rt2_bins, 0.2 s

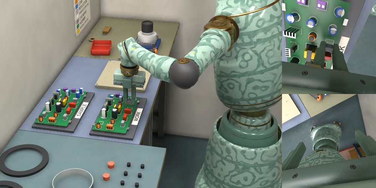R 402 -129 301, 0 0 -100, 0 -100 0, 110. L 397 411 38, 0 0 -100, -98 -21 0, 16. Base. Camera -228 1787 953, 33 -80 -51, -92 -39 1

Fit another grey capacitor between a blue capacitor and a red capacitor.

0 128 128 128 128 128 128 0 128 128 124 128 128 128 254 128 128 128
